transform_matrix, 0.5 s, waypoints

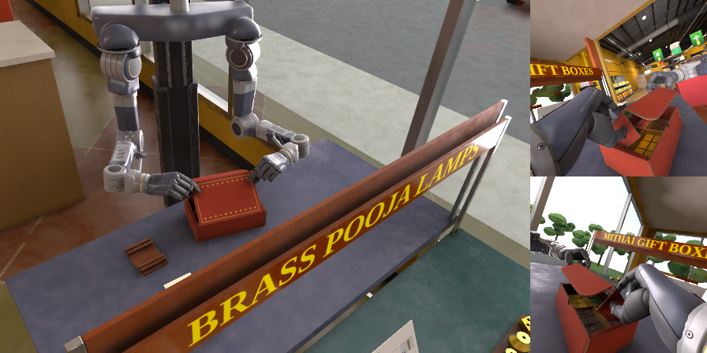R 450 -85 122, 21 76 -61, 52 44 73, 8, tips 15 31 122, 16 65 124, 6 44 71, -10 40 63, -21 40 57. L 452 112 122, 21 -76 -61, -53 44 -73, 10, tips 15 -29 123, 16 -64 124, 6 -44 70, -10 -40 63, -21 -39 56. Base. Camera 1448 -331 963, -72 35 -60, 39 92 7
right matrix: -0.825 0.523 0.214 0.450 0.476 0.441 0.761 -0.085 0.304 0.729 -0.613 0.122; gripper: 0.008; thumb: 0.015 0.031 0.122; index: 0.016 0.065 0.124; middle: 0.006 0.044 0.071; ring: -0.010 0.040 0.063; little: -0.021 0.040 0.057
left matrix: -0.825 -0.526 0.207 0.452 -0.473 0.441 -0.763 0.112 0.310 -0.727 -0.613 0.122; gripper: 0.010; thumb: 0.015 -0.029 0.123; index: 0.016 -0.064 0.124; middle: 0.006 -0.044 0.070; ring: -0.010 -0.040 0.063; little: -0.021 -0.039 0.056
base: 0.000 0.000 0.000

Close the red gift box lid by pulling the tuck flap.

right matrix: -0.828 0.524 0.201 0.446 0.472 0.455 0.755 -0.084 0.304 0.720 -0.624 0.104; gripper: 0.009; index: 0.016 0.066 0.124
left matrix: -0.828 -0.527 0.191 0.448 -0.467 0.459 -0.756 0.112 0.311 -0.715 -0.626 0.105; gripper: 0.012; thumb: 0.015 -0.028 0.124; index: 0.015 -0.065 0.125; middle: 0.006 -0.044 0.067; ring: -0.010 -0.041 0.059; little: -0.021 -0.041 0.053
